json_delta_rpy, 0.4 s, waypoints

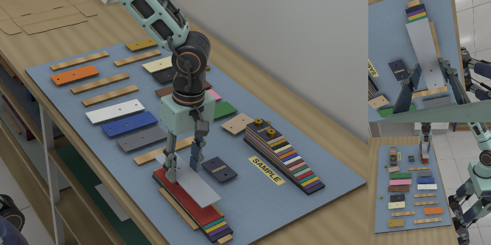R 395 -376 92, 0 0 -100, -100 -1 0, 49. Base. Camera -142 -1113 894, 47 65 -60, 83 -55 5

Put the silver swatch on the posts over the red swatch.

{"arm": {"position": {"x": 0.2, "y": 1.0, "z": -3.9}, "grip": 0.33}, "base": {"forward": -0.1, "left": -0.1, "turn_left": 0.0}}
